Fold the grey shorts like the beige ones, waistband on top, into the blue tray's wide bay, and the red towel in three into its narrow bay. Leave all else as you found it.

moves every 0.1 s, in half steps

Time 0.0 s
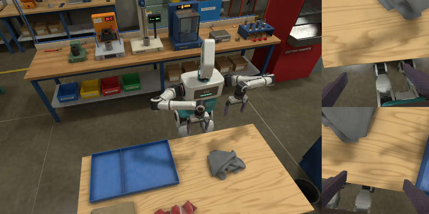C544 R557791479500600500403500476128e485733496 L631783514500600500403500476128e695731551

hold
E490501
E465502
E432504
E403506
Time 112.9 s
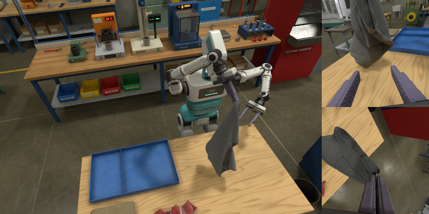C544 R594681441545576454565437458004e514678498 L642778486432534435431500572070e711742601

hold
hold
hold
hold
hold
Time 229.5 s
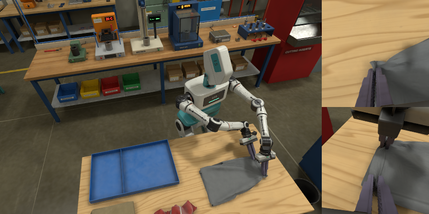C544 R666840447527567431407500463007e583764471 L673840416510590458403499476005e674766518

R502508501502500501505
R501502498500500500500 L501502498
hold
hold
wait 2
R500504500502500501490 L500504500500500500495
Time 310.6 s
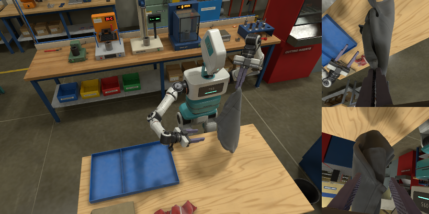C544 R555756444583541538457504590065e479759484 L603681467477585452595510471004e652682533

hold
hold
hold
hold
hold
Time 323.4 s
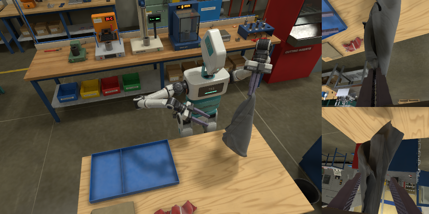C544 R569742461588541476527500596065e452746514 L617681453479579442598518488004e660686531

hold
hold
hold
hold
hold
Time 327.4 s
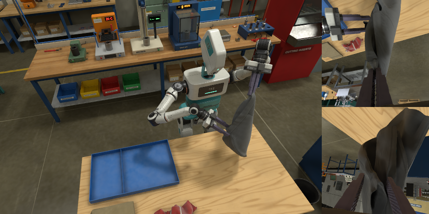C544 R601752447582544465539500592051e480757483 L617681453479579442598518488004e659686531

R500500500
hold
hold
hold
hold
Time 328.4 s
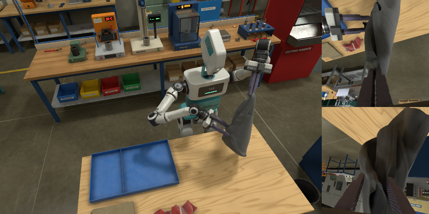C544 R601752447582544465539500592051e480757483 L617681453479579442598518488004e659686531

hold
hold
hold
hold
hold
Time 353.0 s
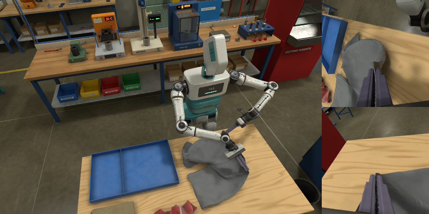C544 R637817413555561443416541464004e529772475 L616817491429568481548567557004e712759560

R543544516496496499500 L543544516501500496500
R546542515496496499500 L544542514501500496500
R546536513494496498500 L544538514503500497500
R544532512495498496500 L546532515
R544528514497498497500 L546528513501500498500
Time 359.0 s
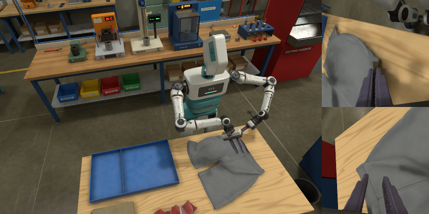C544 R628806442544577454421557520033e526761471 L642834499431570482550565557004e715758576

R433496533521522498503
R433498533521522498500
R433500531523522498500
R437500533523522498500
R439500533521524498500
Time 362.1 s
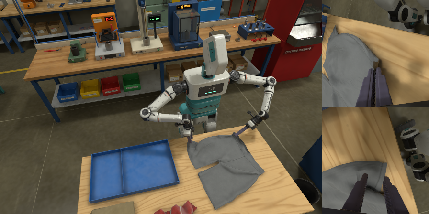C544 R549830487518598500530495595036e463765502 L642834499431570482550565557004e715758576

R500516508495502496500
R502532517491506493500
R500536523489508493500
R500532521489508493500
R501520513493504494500
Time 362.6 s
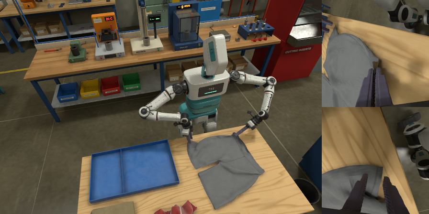C544 R549837491523597492534500594036e460766507 L642834499431570482550565557004e715758576

hold
hold
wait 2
R500502500
R500508500
R502512501
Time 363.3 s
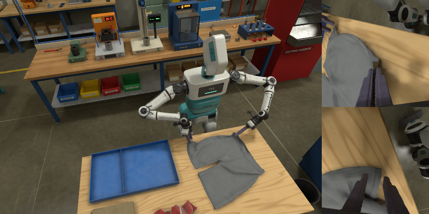C544 R549838491524597491535500594036e459766508 L642834499431570482550565557004e715758576

R502512501
R502510501
R502510499
R502510499
R502512499
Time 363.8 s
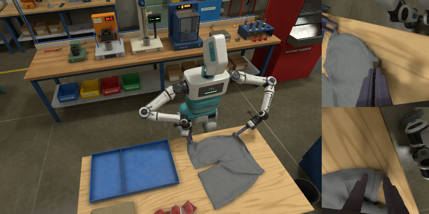C544 R550841491524597491535500594036e460767508 L642834499431570482550565557004e715758576

R502512499
R500500500
hold
hold
L500498500
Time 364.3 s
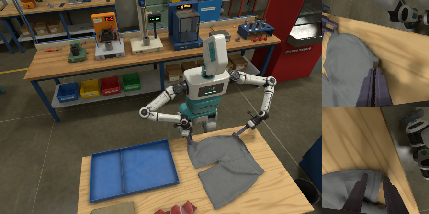C544 R550842491524597491535501594036e460768508 L642834499431570482550565557004e715758576

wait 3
R499502502
hold
R499504502
R500504500502500501496
R499504502
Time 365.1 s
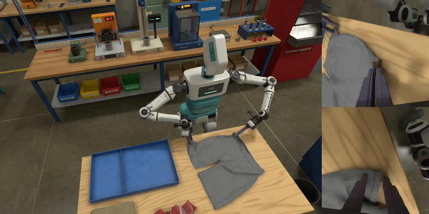C544 R550842491524597491535500594036e460768508 L642834499431570482550565557004e715758576

R499504502500500500492
hold
hold
hold
hold
R499506502
hold
R499504502
hold
hold
hold
R499506502
hold
hold
hold
R499504502
hold
hold
hold
R499506502
hold
hold
hold
hold
hold
hold
hold
hold
hold
hold
hold
hold
R499504502
hold
R499506502
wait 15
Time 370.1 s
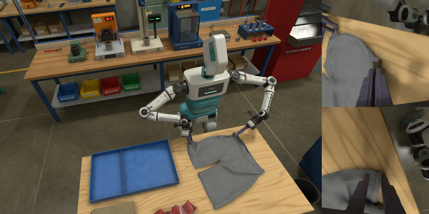C544 R550842491524597490535501594028e460768508 L642834499431570482550565557004e715758576

R499506502502502501493
hold
R499506502502500499493
hold
hold
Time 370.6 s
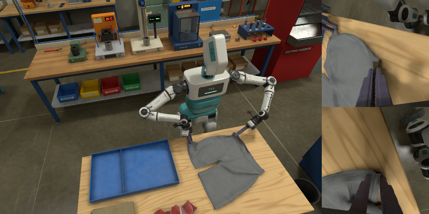C544 R550842491524597490535501594021e460768508 L642834499431570482550565557004e715758576

R501504502502500501500
R501506502502500501497
R501506502502500501496
R499504502502500501496
R499504502502500501495
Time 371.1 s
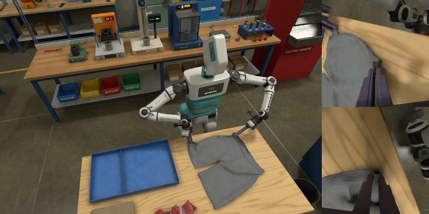C544 R550842491523597490535501594013e460768508 L642834499431570482550565557004e715758576

R499506502
hold
R499506502501500498497
R499506502501500498496
R499506502502500501500
hold
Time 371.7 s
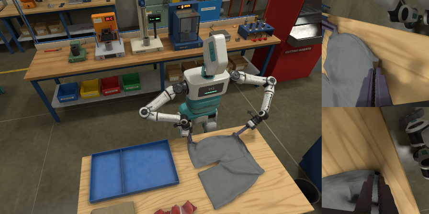C544 R550842491524597490535501594012e460768508 L642834499431570482550565557004e715758576

R499506502502500501494
R499506502500500500494
R500504500500500500495
hold
R500506500
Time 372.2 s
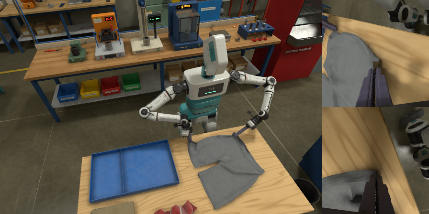C544 R550842491524597490535501594003e460768508 L642834499431570482550565557004e715758576

hold
hold
R500504500
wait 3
R500506500
hold
hold
R488504499506488500500
R476502498512476501500 L500500500502498501500
R472498496514472502500
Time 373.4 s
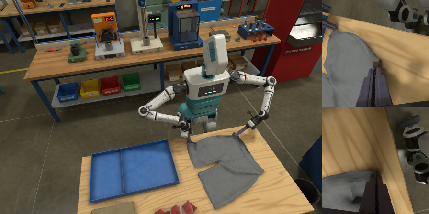C544 R547842491524597499524495597003e458765509 L642834499431570482550565558004e715758576

R474494495514472502500 L502500501
R479488494514472502500 L502498501502498499500
R481484495512472501500 L502498501
R483484495512472501500
R485482496514472502500 L502500501502498501500
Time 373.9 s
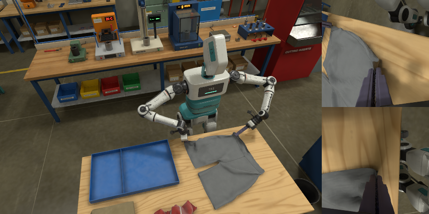C544 R541838490521596517499483599003e458762508 L643833499431570482549564559004e715757576

R490478497513476499500 L504498501504494501500
R493476496509480498500 L504496499508492502500
R494470492504484499500 L503490497509488505500
R497462489502486499500 L504486493511484505500
R497456487502488499500 L507482491511484505500
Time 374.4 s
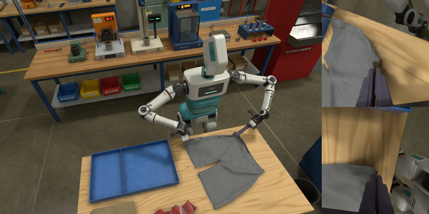C544 R539830488519595526482477596003e460762505 L644831498431569480540560569004e715756577

R498454483504488499500 L507478489511484505500
R501456482504488499500 L508476488511484505500
R504456478502488499500 L508478486511484507500
R504458478500492500500 L506480485511482507500
R506462477496496501500 L507482483513482506500
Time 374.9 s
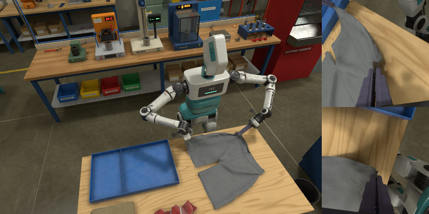C544 R540817482517594529473476593003e463761500 L645825494430568476525554580004e715755578

R508466471493498502500 L507480481513482506500
R509466467493500504500 L508480477514480508500
R510466463493500504500 L509480475514480508500
R513466460493500504500 L509480474512480508500
R514468458493500504500 L510480470513480506500
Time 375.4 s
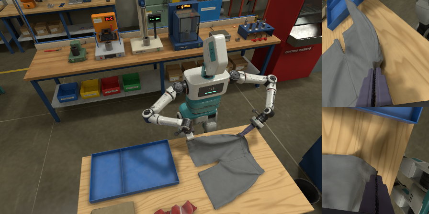C544 R543808472513597522473482595003e469760493 L648820488431566472506544590004e716754576

R512470456491500504500 L509482467515482506500
R513474454491500504500 L508484469514482508500
R515476454491500504500e528484473 L510486472514480508500
R514480456491500504500e523480477 L510488472512480508500
R514482456489500503500e520478481 L510490472513482506500
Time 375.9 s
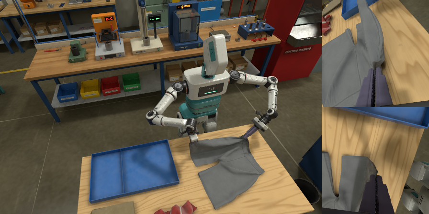C544 R547801460510598514474489596003e477757486 L650816479431565468487532594004e715754572

R514486456485500502500e517480484 L509492474513482506500
R515486454483500502500 L509494474512482508500
R513486454485500502500 L507496473512480508500
R515486454485500502500 L510494472514480508500
R515488452484500504500 L510496472514482508500
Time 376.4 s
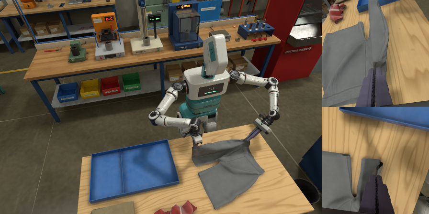C544 R551798447508600501474501597003e482753481 L653814472432565465469518593004e715755568

R515488452484500504500 L508496471512482508500e498494483
R515490452485502502500 L507496473512482508500
R516492450483502502500 L509496474512482508500
R516494448483500502500 L510498472512482508500
R515496452485500502500 L509498474512482508500
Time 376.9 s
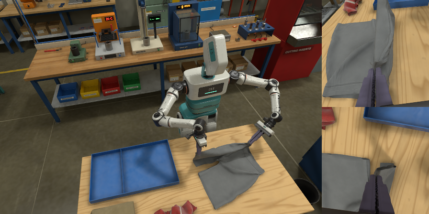C544 R555795434505599487475514596003e488752477 L655813464433564462453504588004e714755563

R508498471491500502500 L504498485
R501500490496500501500 L502500494502496501500
hold
hold
hold
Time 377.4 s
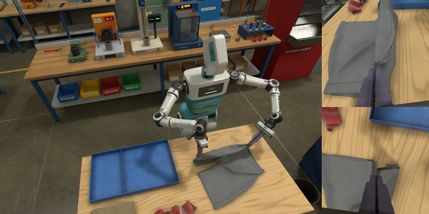C544 R556795431505599484475517595003e490752477 L655813463434564461450501586004e714755561

hold
hold
hold
hold
hold
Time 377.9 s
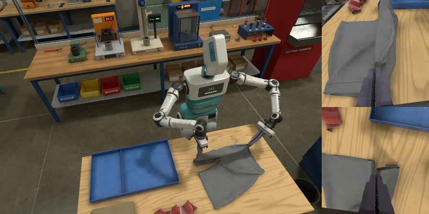C544 R556795431505599484475517595003e490752477 L655813463434564461450501586004e714755562

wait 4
R500498500 L500498500
hold
Re502504499 Le501506502
Re505512497 Le503514503
R500498500e505516495 L502498501e503520505
Re507518496 Le503522505
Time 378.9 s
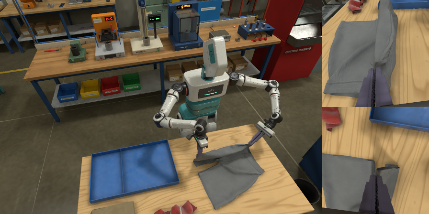C544 R556796431505599484475517595003e490754476 L655813463434564461450501586004e714757562

Re507518496 Le501524502
R500500500e507518496 Le501524502
Re507518496 Le501522502
Re507516496 Le502522501
R500500500e507518496 L500500500e502524501
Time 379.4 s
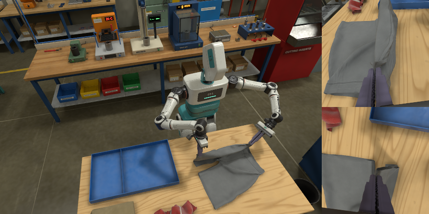C544 R556795431505599484475517595003e492759475 L655813463434564461450501586004e714764563

Re507516498 Le501520502
R500500500 L500500500
Re502504499 Le500506500
hold
hold
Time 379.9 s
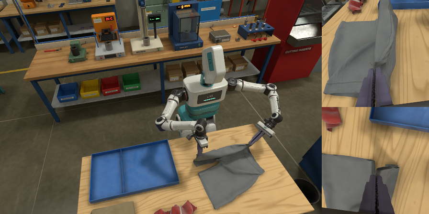C544 R556795431505599484475517595003e493761475 L655813463434564461450501586004e715767563

hold
hold
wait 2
R501502498
R504510485494500498500e495496503 L505506491505494504500
R510522470490500497500e495490503 L507512481509488505500
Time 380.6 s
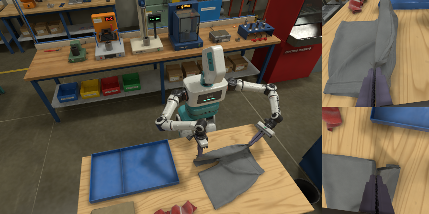C544 R556796430505598482475518595003e493761475 L656814462434564461448500586004e714767562

R513526462488500497500 L506516479511486507500
R513526462487500496500 L506516477511486507500
R514526462487500496500 L508514477511486507500
R514526462487500496500 L508514477509484505500
R513526462487500496500 L506514479509484505500
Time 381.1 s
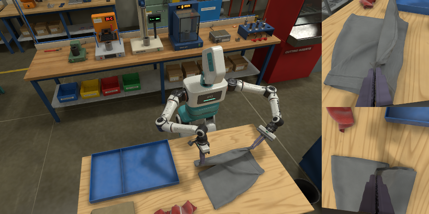C544 R560804420508596472476529592003e493763475 L657818456436564458438488577004e713769558

R512526464488500497500 L508514479511486507500
R512526464488500497500 L508516479511486507500
R513526462487500496500 L506516477511486507500
R512526464487500496500 L506514477511486507500e494494484
R512526464488500497500 L508514479511486507500e494496484
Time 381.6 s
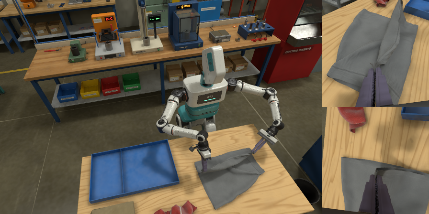C544 R563811410510592461477540589003e494767474 L659822450437564456430476567004e712770553

R512528464488500497500 L508514479509484505500
R512528464487500496500 L508516479509484505500
R512528464487500496500 L508514477511486507500
R512528464488500497500 L508514479511486507500
R514530464488500499500 L506514479511484507500
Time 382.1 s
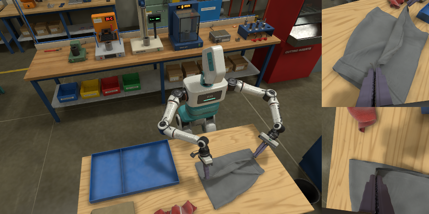C544 R567819400513587452478550584003e497771474 L661826444439565454423466554004e710771549

R512530464488500499500 L506516479511484507500
R511532466488500497500 L506516479511486507500
R511532466489500495500 L508516479511484507500
R512530464488500497500 L508514479511484507500
R512530464488500497500 L508514477511484507500
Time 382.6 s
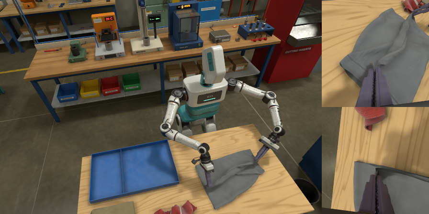C544 R570828390515581443479559578003e500776474 L663830438441565452419456539004e708772544

R514528464488500497500 L508514477511486507500
R512526464488500497500 L506512477509486507500
R514520462488500497500 L506510477509484507500
R513518462488500497500 L508512477511484507500
R513516460488500497500 L509512475511484507500
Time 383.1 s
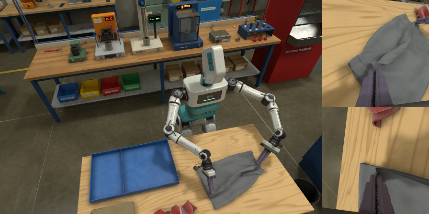C544 R574834380517575436481567572003e506781473 L665834432444566450418447522004e704774539

R514514458488500497500 L507510475509486507500
R514510456488500497500 L507510473509486507500e484500477
R514510456488500497500 L509508474509486507500e484498477
R514510456486500498500 L509508474509484507500e485498479
R514508458488502499500 L509508474509486507500
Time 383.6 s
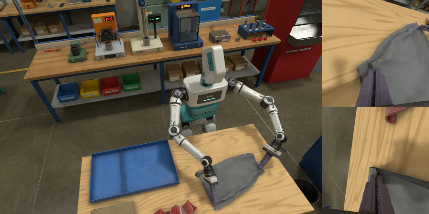C544 R578838368519567428483574565003e515784472 L667837425446567448420441507004e700774533

R507502473492502498500 L505502483505492504500
hold
hold
hold
hold
R501500498500500500510 L500502500500498500510
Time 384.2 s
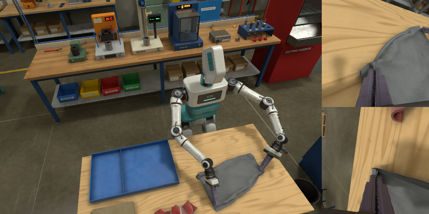C544 R579838365519564426484576562003e519784472 L668837423447567448421439502004e699774531

R501498496500500500507 L502500501500498500505
R501496496
R501496498500500500512 L501498498
L501496498500500500505
R501498498500500500511 L500496500500500500510
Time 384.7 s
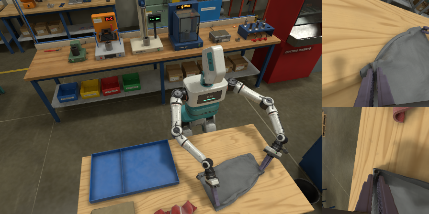C544 R579837364519565426484576563015e519784472 L668836423447567448421439502008e699774531

R501498498
R501496498 L502498501
hold
R500500500
hold
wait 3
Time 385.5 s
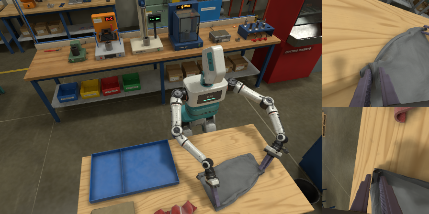C544 R579837364519565426484576562020e520783472 L669836423448567448421439502018e699774531

R504500487496500499500 L504502501
R507500473494500498500 L510502503
R510500470494500498500 L515502504
R507498473492500498500 L517500507500500500503
R506498479492500498500 L517498507
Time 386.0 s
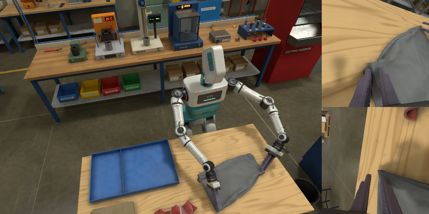C544 R581837358520561423485579559020e527783472 L671836424448567448421439502018e699774532

R502498484494500498503 L519496507500500500505
R503492488496500499500 L524490511
R502482492496500499505 L527482516
R502472494 L524472517
R499468496499500502511 L520466516500500500508
